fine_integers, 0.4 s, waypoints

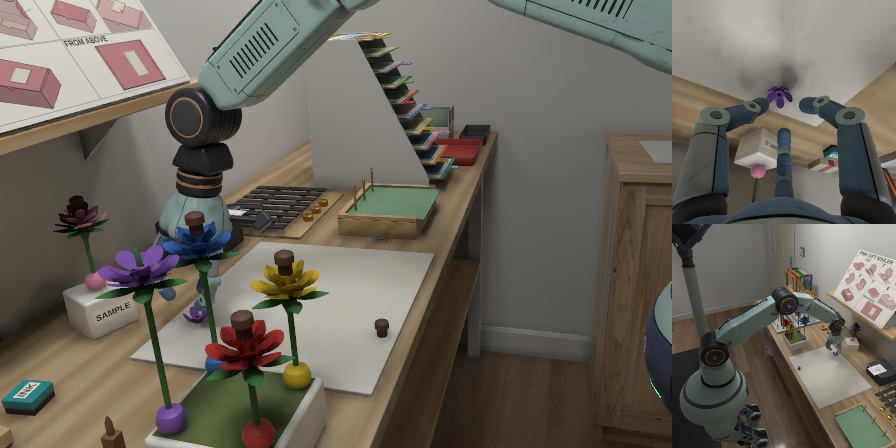R 663 36 857, 19 10 -98, 2 99 11, 41, tips 0 -28 147, 25 14 147, -24 14 147. Base. Camera 191 677 1236, 34 -87 -36, -94 -33 -7
66336,3564,85745,383,29467,1546,4080,0,-2842,14697,2478,1424,14676,-2431,1430,14661,0,0,0

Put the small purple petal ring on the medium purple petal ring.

66647,2985,82503,-789,29417,1646,4129,0,-2838,14701,2510,1432,14686,-2454,1455,14670,2,1,0
